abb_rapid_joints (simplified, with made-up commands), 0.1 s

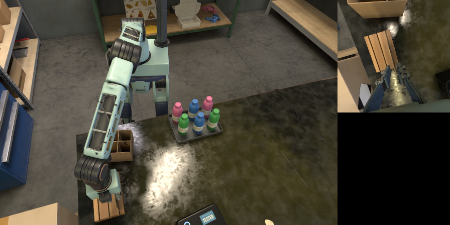R joints -3 66 -23 52 23 66 -30, 693 -77 938, -1 0 -100, -23 97 0, 22. Torso joints 443. Base. Camera 909 104 1747, -60 5 -80, 6 100 2
MoveAbsJ [-2.8,66.2,-22.5,51.6,22.7,66.0,-29.7], v10, fine, tool0;
g_MoveTo 22.0;
Set_torso [442.6];
Set_base [0.0,0.0,0.0];

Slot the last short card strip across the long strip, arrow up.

MoveAbsJ [-2.6,66.1,-22.2,52.0,23.0,65.4,-29.9], v20, fine, tool0;
Set_base [0.1,0.0,0.0];
